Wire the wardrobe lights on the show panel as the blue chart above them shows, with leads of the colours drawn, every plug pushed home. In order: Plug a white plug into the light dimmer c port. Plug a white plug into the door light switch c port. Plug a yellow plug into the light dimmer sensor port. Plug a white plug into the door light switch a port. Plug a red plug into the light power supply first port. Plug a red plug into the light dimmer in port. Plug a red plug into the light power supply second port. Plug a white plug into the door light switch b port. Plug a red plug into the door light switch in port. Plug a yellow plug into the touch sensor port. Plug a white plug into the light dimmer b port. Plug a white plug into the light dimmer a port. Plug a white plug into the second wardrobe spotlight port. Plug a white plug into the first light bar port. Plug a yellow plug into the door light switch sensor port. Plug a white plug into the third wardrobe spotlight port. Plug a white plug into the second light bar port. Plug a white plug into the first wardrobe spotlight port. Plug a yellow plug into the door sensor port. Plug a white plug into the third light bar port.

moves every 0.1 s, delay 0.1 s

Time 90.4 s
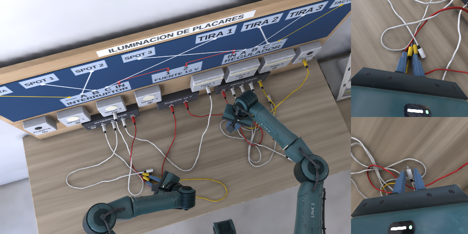C574 R560815326494598482405500532022e609751277 L477818275437571532545500589016e447745240

R500502500 L493500503
R500502500 L495500502
R500501500
hold
hold
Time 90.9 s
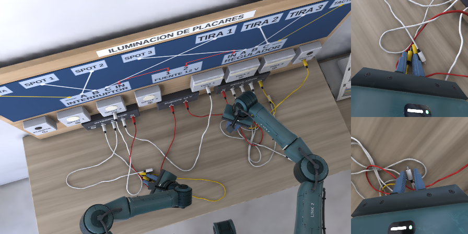C574 R560815326493598482405500532022e609751277 L475818276437571532545500589016e445744239

hold
hold
R500500500500500500478 L500500500500500500492
L500500500500500500492
L500500500500500500493
L500500500500500500494
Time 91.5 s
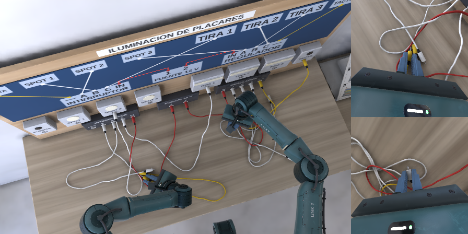C574 R560815326493598482405500532011e609751277 L475818276437571532545500589011e445744239

L500500500500500500495
L500500500500500500495
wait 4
R500498498 L500498500500501500500
R499495495499500499500 L500496500
R497491491499501499500 L500492500500501500500
R496489488500502500500 L500488500500502500500
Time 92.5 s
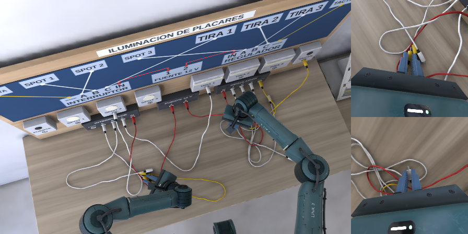C574 R560814325494598481405501533011e610750277 L475817276438571533546500589010e445743239

R496490488500507500500 L500484500500503500500
R496493488500512500500 L500481500500503500500
R497497489500516500500 L500478500500503500500
R498499490500518500500 L500476500500504500500e494481495
R498500490499519500500 L500474500500505500500
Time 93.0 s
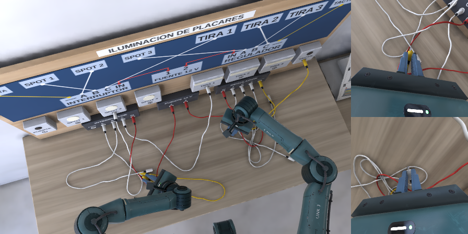C574 R558811319491598483413501550011e617749275 L475807276440571536551500586010e442736237

R497500490500519501500 L500474500500505501500
R497500491500520500500 L500474500500504501500
R498501491500520500500 L500474500500504500500
R498501491500520500500 L499475501500504500500
R498500490500519500500e512495495 L498477501500504500500
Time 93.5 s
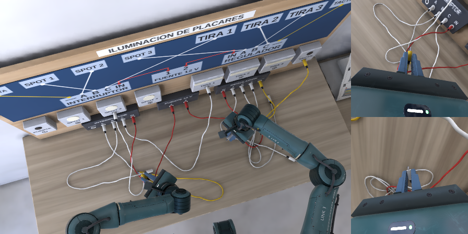C574 R557811314486598487436501577011e623749273 L475794276443571541558499582010e438727234

R498500491500519500500e511496495 L496481503500505500500
R498500491500520500500 L493485505500506500500
R498501491500520500500 L489491507499506500500
R498501491500519500500 L485495508500506500500
R498500491500520500500 L482500510500506500500
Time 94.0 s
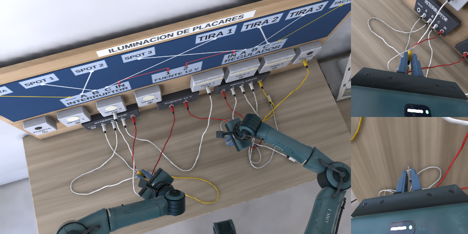C574 R555811309482598493467501594011e627748270 L471786278447571546566500576010e432723228

R498500491500520500500 L480503512500507500500
R498500491500520500500 L478505513500507500500
R498501491500519500500 L477506513500507500500
R498500490500519500500 L478507513500507500500e484502483
R499500491500520500500 L478507513500508500500e486502483
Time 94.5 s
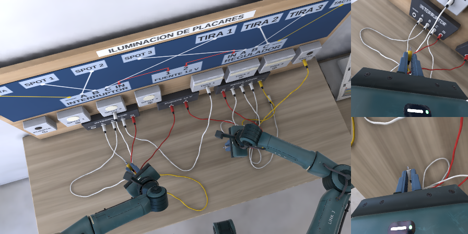C574 R554811304481598500502500600011e631748269 L460788285453571552574500567010e424725220

R499500491500520500500 L478506513501508500500e486503483
R499501491500520500500 L477506513501507500500
R499501491500520500500 L477507513500507500500
R499501491500520500500 L477507513500507500500
R499500490500519500500e502498499 L478506513500507500500
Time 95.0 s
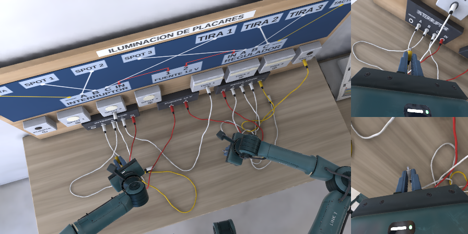C574 R554811299482598507537500593011e633748267 L449792292460571558583500556010e417728212

R499500490500519500500e500498500 L478506513500507500500
R499500491500520500500e501497500 L478507513500507500500
R499501491500519500500 L479507512500507500500
R499500495500512500500 L486504507500505500500
R499500498
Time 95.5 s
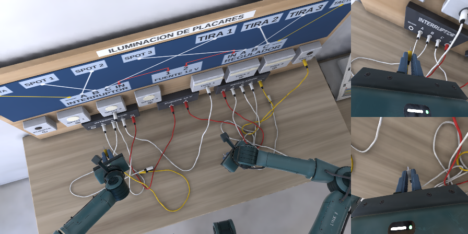C574 R553811294486598513566500575011e633747268 L437795298468571563589500546010e414730206

hold
hold
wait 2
L501499500
hold
L501500500
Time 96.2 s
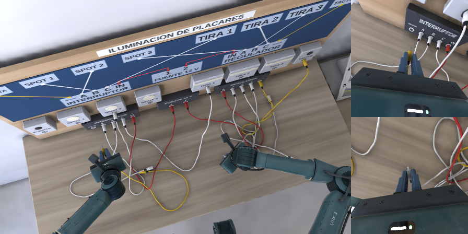C574 R553811294486598513567500574011e633747268 L437795299468571563589500545010e414730206

hold
hold
hold
R500500496500508500500 L492503505500503500500
R500500492500516500500 L484506511500505500500
R499501490500520500500 L480508513500506500500
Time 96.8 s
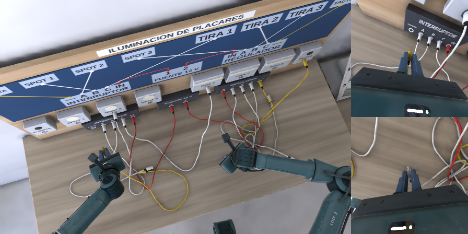C574 R553811293487598514575500567011e632748268 L434796301471571564591500542010e413731206

R499501490500520500500 L483508513501506500500e499503499
R499501490500519500500 L487508513501506500500e500503501
R499500491500519500500 L491509513500505500500e502501504
R499502493500518500500 L493510512500504500500
R498504498500516500500 L495509513500504500500
